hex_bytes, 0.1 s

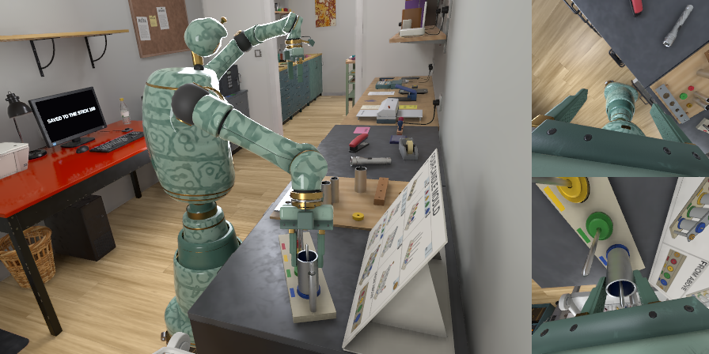R 50 471 643, -6 94 -33, 98 0 -18, 45. L 107 201 1545, 0 100 0, 24 0 -97, 110. Base. Camera 569, -3 38 92, 100 8 0

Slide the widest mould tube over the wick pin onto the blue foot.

7FB8017DB8088097FF7D8800805800800800800000800800800
